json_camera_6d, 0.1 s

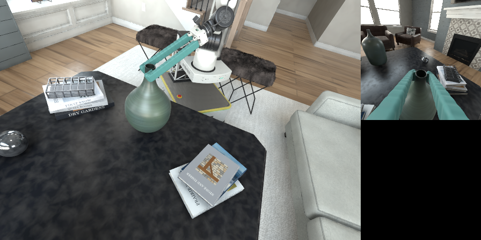R -150 -224 844, -82 57 4, -43 -67 61, 48. Camera 1286, 16 -70 -70
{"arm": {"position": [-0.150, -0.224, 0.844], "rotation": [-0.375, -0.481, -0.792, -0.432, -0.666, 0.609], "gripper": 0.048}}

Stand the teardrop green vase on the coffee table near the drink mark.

{"arm": {"position": [-0.136, -0.248, 0.872], "rotation": [-0.392, -0.468, -0.792, -0.387, -0.697, 0.604], "gripper": 0.039}}
